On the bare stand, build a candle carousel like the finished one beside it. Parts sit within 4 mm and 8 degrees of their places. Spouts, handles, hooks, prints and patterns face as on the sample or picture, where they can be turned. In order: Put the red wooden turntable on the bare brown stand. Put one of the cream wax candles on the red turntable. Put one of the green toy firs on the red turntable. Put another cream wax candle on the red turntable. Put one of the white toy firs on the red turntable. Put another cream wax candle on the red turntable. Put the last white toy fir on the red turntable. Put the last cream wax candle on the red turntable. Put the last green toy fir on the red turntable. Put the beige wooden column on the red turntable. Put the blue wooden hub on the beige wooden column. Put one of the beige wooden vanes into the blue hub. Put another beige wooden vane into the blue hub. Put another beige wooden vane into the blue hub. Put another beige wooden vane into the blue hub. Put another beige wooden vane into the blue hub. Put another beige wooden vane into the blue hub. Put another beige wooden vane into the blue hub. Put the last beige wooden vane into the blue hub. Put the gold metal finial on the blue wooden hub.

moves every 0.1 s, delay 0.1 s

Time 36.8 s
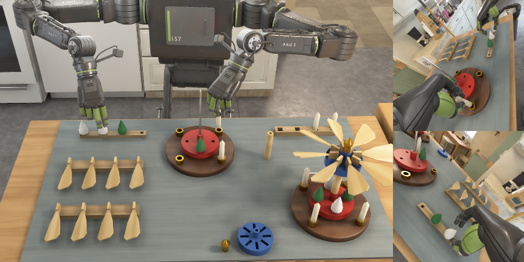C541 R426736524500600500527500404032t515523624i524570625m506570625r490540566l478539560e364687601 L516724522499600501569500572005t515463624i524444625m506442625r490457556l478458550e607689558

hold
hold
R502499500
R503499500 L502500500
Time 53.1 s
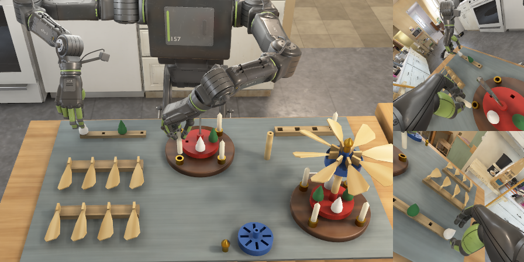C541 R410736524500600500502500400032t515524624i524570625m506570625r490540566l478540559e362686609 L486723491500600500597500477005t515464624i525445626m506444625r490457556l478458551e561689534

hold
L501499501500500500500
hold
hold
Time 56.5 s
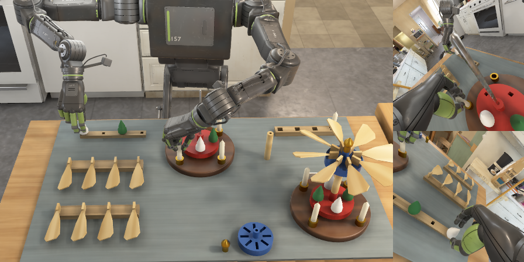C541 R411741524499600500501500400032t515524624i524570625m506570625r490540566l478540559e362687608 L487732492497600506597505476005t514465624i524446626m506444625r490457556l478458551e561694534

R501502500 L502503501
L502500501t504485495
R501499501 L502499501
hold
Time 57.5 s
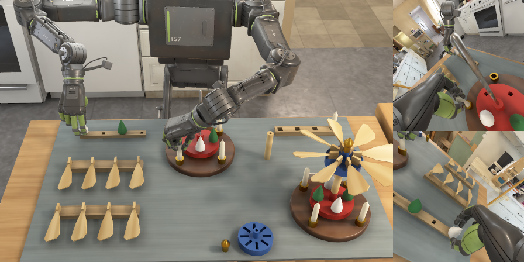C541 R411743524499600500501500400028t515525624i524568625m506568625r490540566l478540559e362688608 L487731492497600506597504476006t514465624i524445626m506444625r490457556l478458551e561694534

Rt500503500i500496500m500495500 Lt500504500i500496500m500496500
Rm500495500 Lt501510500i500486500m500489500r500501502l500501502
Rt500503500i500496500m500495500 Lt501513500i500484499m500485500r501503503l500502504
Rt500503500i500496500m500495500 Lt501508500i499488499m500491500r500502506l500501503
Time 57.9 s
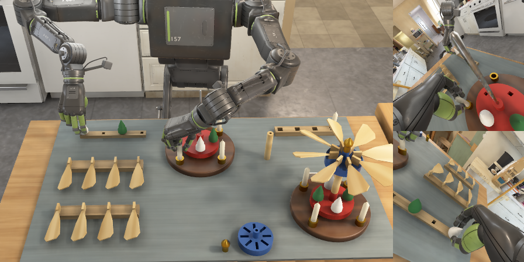C541 R411743524499600500501500400019t515529624i524564625m506562625r490540566l478540559e362688608 L487732492497600507597504476021t515472625i524437626m506436625r490458557l478459552e561694534

Rt500499500i500496500m500501500 Lt500502500i499496499r500501503l501501505
Ri500496500m500501499 Lt500499500r500500502
Rt500501500i500501500m500498499 Lr500500502l501501504
Rt500507499i499498499m500495499r500500499 Ll500500502
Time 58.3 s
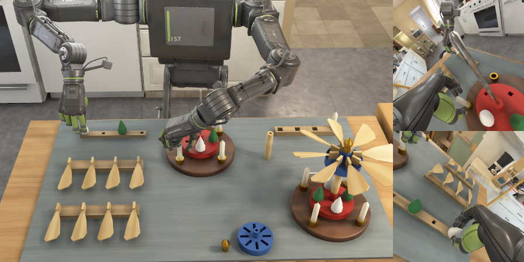C541 R411742524499600500501500400018t515528624i524560625m506561625r490540566l478540559e362688608 L487732492497600506597504476033t515477625i523429625m506430625r490460561l479460557e561694534

Rt501509498m500495499r500500497l501500498 Lr500500502
R501492501i499497499m500494498 L501491501r500500502l500500501
R502479501500501500500t501509498i499496499m500493497r500500497l501500497 L501477501r500500502
R509467500499505501500t500509498r500500497 L508467502500499500500r500500502
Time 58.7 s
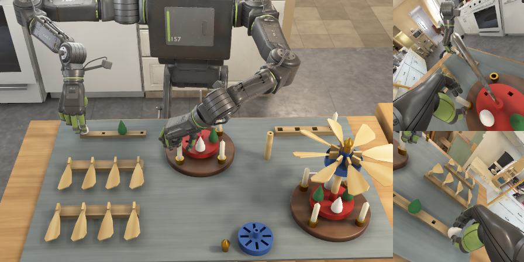C541 R411740524499600500501500400016t515530624i523561625m506561626r490540563l479540557e362687608 L487729492497600507597504476032t515477625i523429625m506430625r490460564l478461559e561692534

R522460498499511502500t500510497i499495498l500500498e507479474 L521465503499497500500e518482503
R536463496500516502500r500500497l500500498e515469456 L537470505499495500500e533485506
R548471495500519503500t500512496i500494498m499493497l500501498 L551478507499495500500e544491512
R555481496500520503500t501513496r500501497l500501498 L559486509499495500500
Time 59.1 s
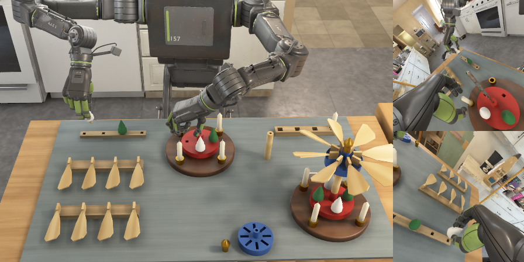C541 R422725522497600499483499402014t515531624i523560625m506559625r490540560l479540555e369675590 L498716493497600505598504481032t515477625i523429625m506430625r490460566l478461560e575686537

R558487497500520503500t501514496i499493498m499492497l500501498 L561490512500495499500
R558492498500521503500m500493497r500501498l500501498 L560493514500496499500
R557494499499521503500l500501498e567476444 L558495514499496499500e542501526
R558497499499521502500r499501499e575473455 L559497515499496499500e541500529
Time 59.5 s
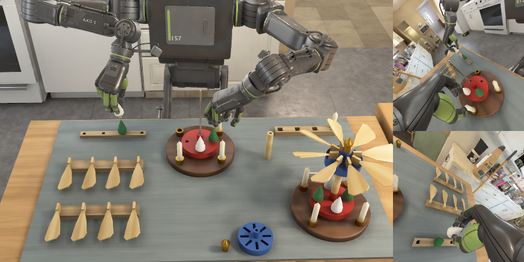C541 R447720521493600500453497412012t515532624i524560625m506558625r490541557l478541552e393662563 L525712497498600503599503488032t515477625i523429625m506430625r490460566l478461560e595687548

R559499499499520502500e580469467 L559498517500497500500e537502530
R559500498499519502500e585467480 L558499518500497500500
R557502497499518502500t500513496r500501499e582479488 L558501518500497499500
R557504496499516502500e574502487 L557501519499497499500
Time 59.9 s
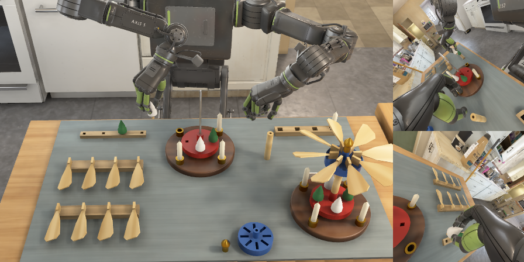C541 R473720519490599502429494429012t515532624i524560625m506558625r490542557l478542551e429650553 L551712504498600502600502494032t515477625i523429625m506430625r490460566l478461560e611688562

R556506496499514502500e563529481 L555502520499497499500
R551508495499512501500e553541482 L554503521500497499500
R543509494500509500500e545538489 L554505522500498499500
R529510496500505500500e533526496 L554506524500498499500
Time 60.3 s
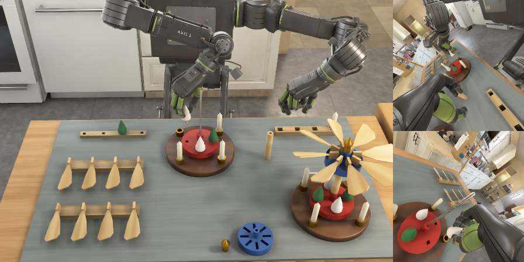C541 R497724517488599504417492446012t515532624i524560625m506558625r490543556l478542551e453664546 L576714512499600501600501498032t515477625i523429625m506430625r490460566l478461560e621689578

R514513498499503500500e518520497 L554507527500498499500
R504511500e507515497 L550510529500498500500
L544515529
L533520523500499499500
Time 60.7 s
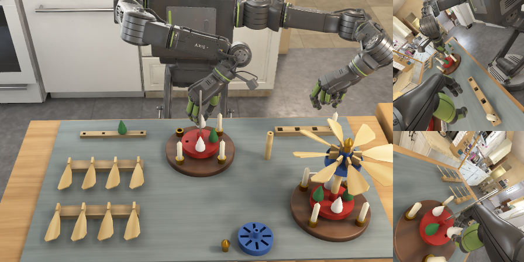C541 R503729516487599504414491449012t515532624i524560625m506558625r490543556l478542551e458670545 L600719524499600500600501501032t515477625i523429625m506430625r490460566l478461560e627690593

R499499500 L518523514
L506518507
L500508503
hold
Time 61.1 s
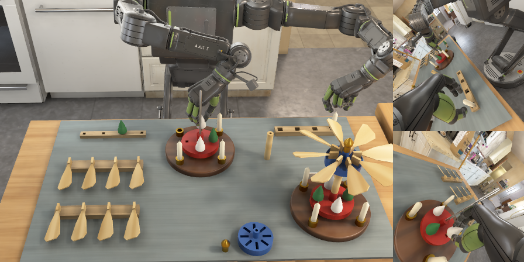C541 R503729516488599504414491449012t515532624i524560625m506558625r490543556l478542551e458670545 L607727529499600500600501502032t515477625i523429625m506430625r490460566l478461560e628691599

hold
L499498501
hold
hold
R498499502 L497498500
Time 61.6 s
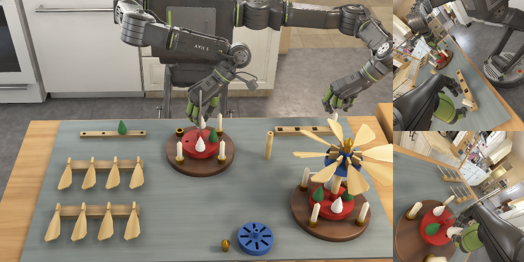C541 R503729516488599504414491449012t515532624i524560625m506558625r490543556l478542551e458670545 L607728529500600500600500502032t515477625i523429625m506430625r490460566l478461560e628691599

R497499502
hold
hold
hold
R499500501502500501500
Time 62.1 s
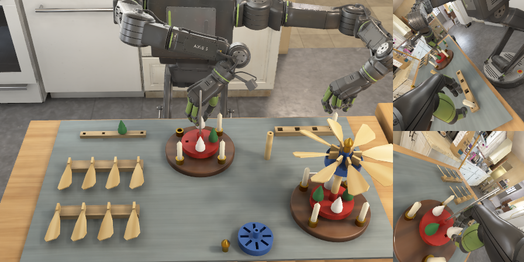C541 R502729516488599504414491449012t515532624i524560625m506558625r490543556l478542551e457670545 L607727529500600500600500502032t515477625i523429625m506430625r490460566l478461560e628691598

R499501502504500503500
R499503502e508499502
R499504502e505500501
R499504502
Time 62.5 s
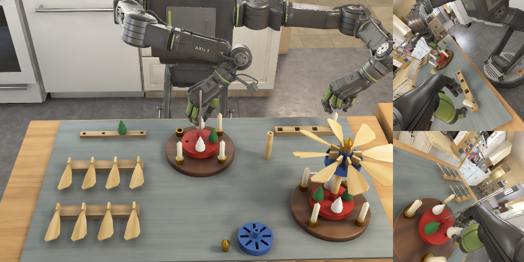C541 R502730516485599508415491449012t515532624i524560625m506558625r490543556l478542551e459670545 L607727528500600500600500502032t515477625i523429625m506430625r490460566l478461560e628691598

R499503501
R499503501t499512496m500493496
R499504501
R499505501500499500500
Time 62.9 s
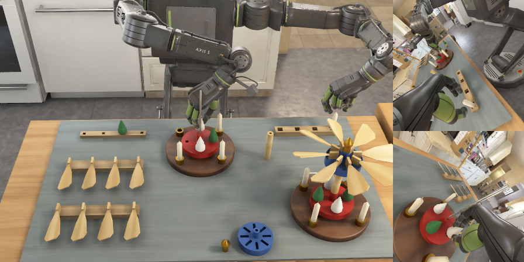C541 R502732516485599507415491449012t515532624i524560625m506558625r490543556l478542551e459671545 L607727529500600500600500502032t515477625i523429625m506430625r490460566l478461560e628691598

R499504501
Re501505499
hold
hold
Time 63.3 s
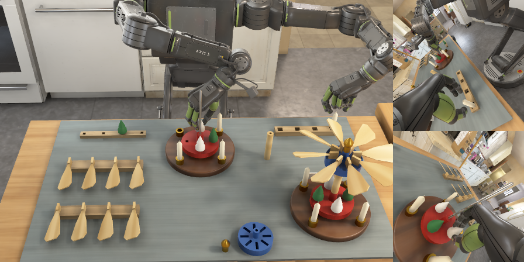C541 R502733516485599507415491448012t514532623i524560625m506558625r490543556l478542551e459672545 L607727529500600500600500502032t515477625i523429625m506430625r490460566l478461560e628691598

R499503501 L499505501
R500505501 L499512502
R500506502t502512497i499494498 L499515502
R499507502 L499515501
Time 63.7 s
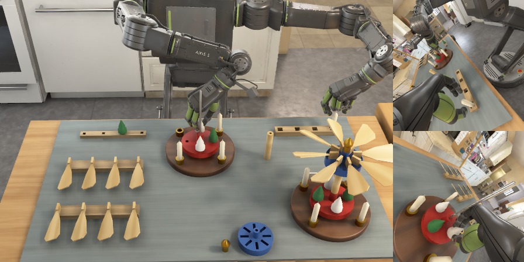C541 R502734516485599507415491448012t514532623i524560625m506558624r490543556l478542551e459673544 L606731529500600500600500502032t515477625i523429625m506430625r490460566l478461560e628691599

L499511501
R499503501 L499507501
R499501501
R499499501 L499500500
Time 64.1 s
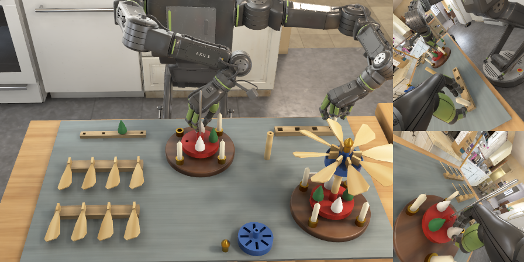C541 R502735516485599507415491448012t514531624i524559625m506558624r490543556l478542551e459673544 L606736529500600500600500502032t515477625i523429625m506430625r490460566l478461560e628692599

R499498501
hold
hold
Rt501510498i499496499m500495498 Lt500495500i500504500m500505500
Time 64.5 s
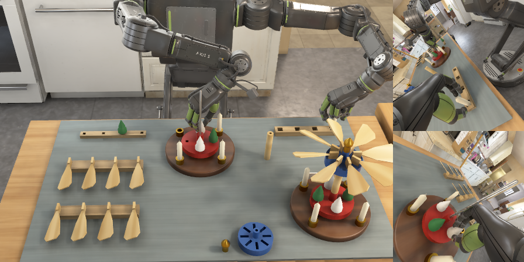C541 R502734516485599507415491448012t514531624i524559625m506558624r490543556l478542551e459673544 L606736528500600500600500502032t515477625i523429625m506430625r490460566l478461560e628692599

Rt500503499i500499499m500498499
Rt500499500i500501500m500501500 Lt500495500i500504500m500505500
Rt500497500i500503500m500503500 Lt500495500i500504500m500505500
Rt500495500i500505500m500505500 Lt500496500i500504500m500505500
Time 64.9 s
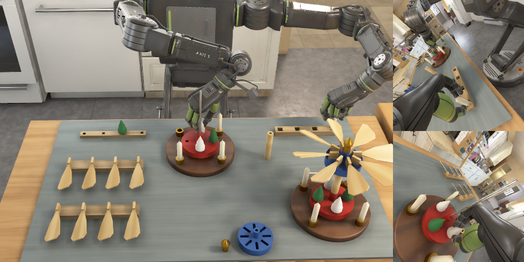C541 R502734516485599507415491448015t514530624i524561625m506559625r490543556l478542551e459673544 L606736529500600500600500502022t515472625i523434625m506435625r490460566l478461560e628692599

Rt501492500i500509500m500512500r500500503l501498502 Lt500496500i500504500m500505500
Rt501495500m500510500r500499504l501497503 Lt500495500i500504500m500505500
Rm500506501r500498507l500499504 Lt500495500i500504500m500505500
Ri500501501r500499504l500499503 Lt500495500i500504500m500505500
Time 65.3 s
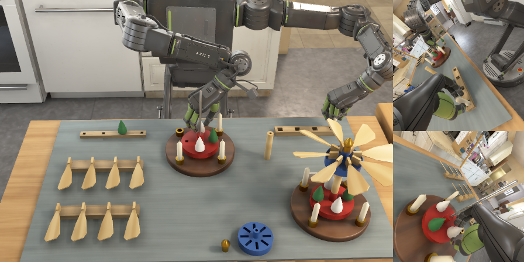C541 R502734516485599507415491448031t515523624i524570625m506570625r490542559l479539553e459673544 L606736529500600500600500502011t515466625i523439625m506441625r490460566l478461560e628692599

Rr500501504 Lt499500500i500504500m500501500
Rr500500502l500500502 Li500504500
Rr500500502 Li500505500m500499499
Rl500500502 Lt500493499i500501500m500503499
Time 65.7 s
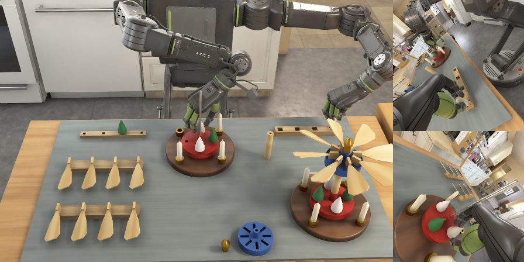C541 R502734516485599507415491448032t515523624i524570626m506570626r490541564l478539556e459673544 L606736529500600500600500502009t515467625i524443626m506442626r490460566l478461560e628692599

Rr500499501 Lt502487497i499502499m500505498r500500498l501500498
R499497501r500499501l501500502 L499496501t502486496i499502498m500506498r500500497
R499486501r500499501 L499485501i499505498m500507498l501500497
R497473502e499481505 L496473501499499499500i499506498r500500497
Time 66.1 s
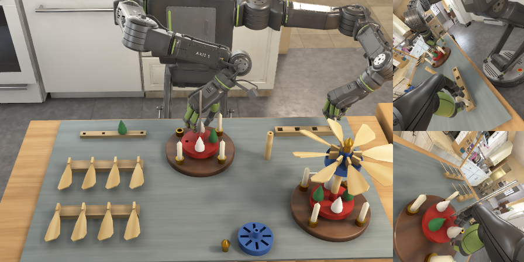C541 R502733516485599507415491448032t515523624i524570626m506570626r490540565l479539559e459672545 L607735529500600500600500502006t516463625i524442625m506443626r490460563l479461558e628691599

R486470506500495499500l500500501e485472505 L485470499500497499500i499507498m499508497r500500497l501500497
R474472512500488499500e466474503 L472472497500494500500
R460472515501481498500e448472505 L456476497500492500500r500500497l500500498
R451471517501475497500e437456518 L446478498500491500500m500506497l500500498
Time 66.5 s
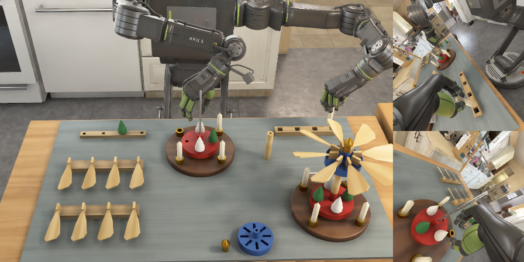C541 R495721520485599505422492438032t515523624i524570626m506570626r490540566l479539560e444660547 L598723528500600500600500509005t516464625i524443625m506444626r490460560l479461555e628690598

R447470519501472496500e430450532 L442480502500491500500
R447470520502470496500e424462541 L442482506500491501500t500488496r500499498l500499498
R448470519502468496500e416485543 L442485508500491501500t500486496m500507497
R448470517502467496500e412507546 L441487508500492501500t500485495i498507497m500508496
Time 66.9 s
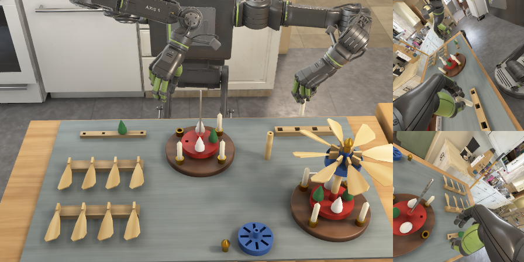C541 R473708527490599501456496410032t515523624i524570626m506570626r490540566l479539560e409644563 L573715529500600500598500522005t516464625i524443625m506444626r491460558l479460553e627690594

R447469515502467496500e415527549 L440488508500492500500t500489496i499505498m500506497r499499499l500499499
R446469514502468497500 L440489508500492500500
R446468514501470497500 L440491507500492501500r499499499l500499499e487494467
R448467514501472497500 L441493505500492501500r500498499e483492462
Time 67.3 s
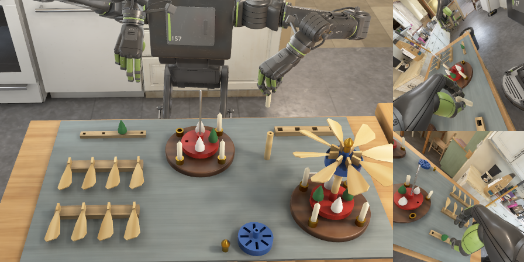C541 R450695533495600499503500400032t515523624i524570626m506570626r490540566l479539560e376659586 L547711532501600500594499533005t516464625i524443625m506444625r490459557l478459552e623688581

R449467514501474497500 L441495502500493500500e477490456
R452470513501478497500 L441498499500493500500e470489453
R461475511500484498500 L441500496500494501500e463489453
R472481509500489500500 L442502492500494501500t500486496i498506498m499507497e458489455
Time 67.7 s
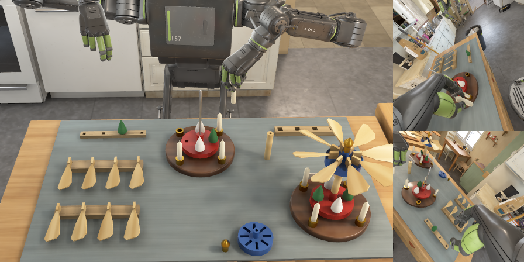C541 R428682539501600499537499407032t515523624i524570626m506570626r490540566l479539560e366671603 L521709532501600500590499543005t516464624i524443625m506444625r490457556l478458551e610683561

R486489505 L443506487500494501500t500485495i498507497m499508496e454491458
R497496502501498500500 L445510484499495500500e453494463
L451516482499496500500
L459522482500496501500i499507498
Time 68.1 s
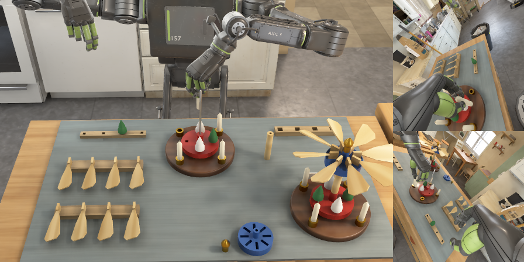C541 R423678541501600500544499410032t515523624i524570626m506570626r490540566l479539560e365672605 L495713526501600500587499549005t516463625i524443625m506444625r490457556l478458551e589681544

R502499501 L476525488
L492525495
L500515498499499500500t500487496i498506498m500507497
Lt500489497i499505498m500506497
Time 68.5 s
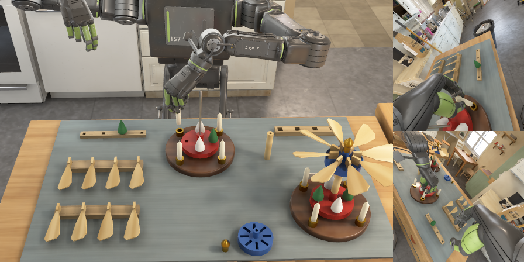C541 R423678541501600500544500410032t515523624i524570626m506570626r490540566l479539560e365672604 L486723522500600500585500552005t516463625i524443625m506444625r490457556l478458551e583685541

hold
hold
hold
hold
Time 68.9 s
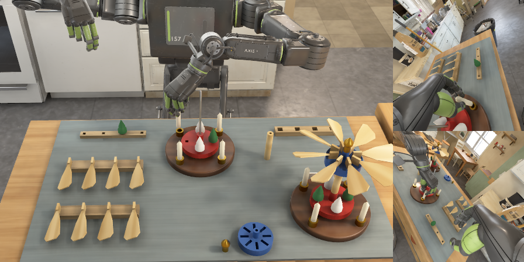C541 R423678541501600500544499410032t515523624i524570626m506570626r490540566l479539560e365672604 L486724522500600500585500552005t516464625i524443625m506444625r490457556l478458551e583685541

R502499501 L503500501
R503499501 L504500501
R503499501
hold
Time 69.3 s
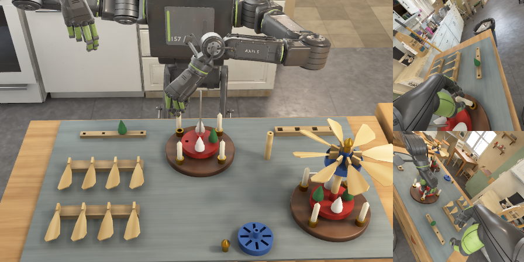C541 R423678541501600500544500410032t515523624i524570626m506570626r490540566l479539560e365672604 L486724522500600500585500552005t516464625i524443625m506444625r490457556l478458551e583686541

hold
L500501502499500500500
L501502502497501499500
L501504502
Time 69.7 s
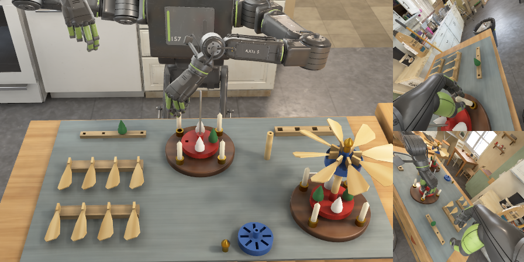C541 R423678541501600500544500410032t515523624i524570626m506570626r490540566l479539560e365672604 L486725522501600498585500552005t516464625i524443625m506444625r490457556l478458551e583686541

L501505502
L501506501
L501506501
L501507501
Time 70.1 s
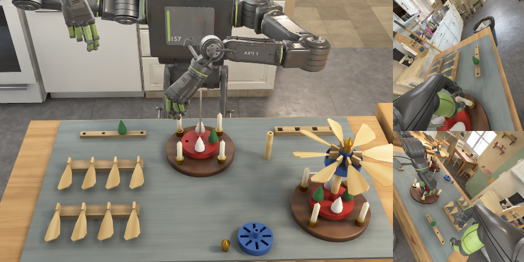C541 R423678541501600500544500410032t515523624i524570626m506570626r490540566l479539560e365672604 L486728522501600497586500552005t516464625i524443625m506444625r490457556l478458551e583687541

L501507501
L502506501t500487496i498505498m500507497
Lt500486495i498506498
Lt501484495i498507498m500508497
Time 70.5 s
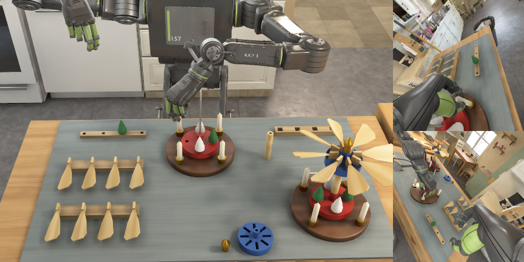C541 R423678541501600500544499410032t515523624i524570626m506570626r490540566l479539560e365672604 L486729522501600497586501552005t516464625i524443625m506444625r490457556l478458551e584688541

hold
Lm499508496
L502506501
L502509501
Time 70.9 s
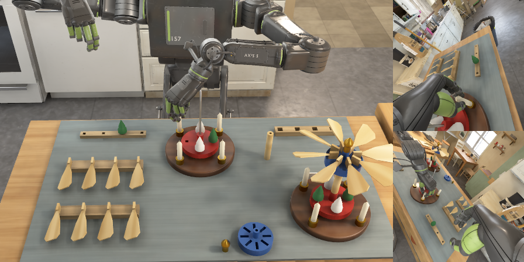C541 R423678541501600500544499410032t515523624i524570626m506570626r490540566l479539560e365672604 L486729522501600497586501552005t516463625i524443625m506445625r490457556l478458551e584688541

L502511501
L502511501
L502509501
hold
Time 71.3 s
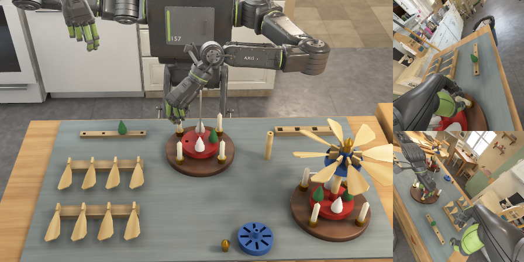C541 R423678541501600500544499410032t515523624i524570626m506570626r490540566l479539560e365672604 L486732522501600497586501552005t516464625i523443625m506445625r490457556l478458551e584690541

L502502501
L502499501
L502499501
hold
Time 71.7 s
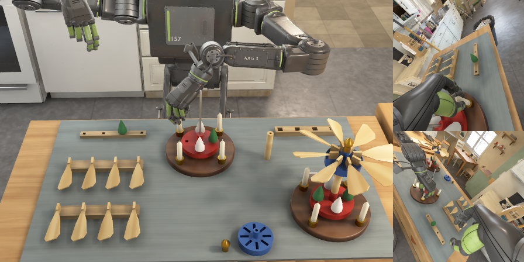C541 R423678541501600500544500410032t515523624i524570626m506570626r490540566l479539560e365672604 L486731522501600497586500552005t516463625i524443625m506445625r490457556l478458551e584690541

Lt499489496i499506498m500506497
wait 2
L501499501
hold
Le500497500
hold
